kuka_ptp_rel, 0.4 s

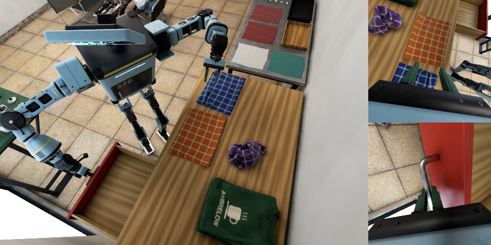R joints 71 89 -101 100 108 -14 -135, 335 -501 706, 37 26 -89, 74 49 45, 12. L joints 121 98 -87 128 111 -67 -27, 384 364 1050, 33 -47 -82, -82 -57 0, 50. Torso joints 435. Base. Camera 937 -148 1852, -44 25 -86, 56 82 -5

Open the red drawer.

R: PTP_REL {A1 -1.10, A2 1.45, A3 -0.30, A4 -0.15, A5 6.79, A6 0.41, A7 -7.52}
R: GRIP(0.3)
L: PTP_REL {A1 0.02, A2 0.05, A3 0.03, A4 0.07, A5 0.00, A6 -0.01, A7 0.03}
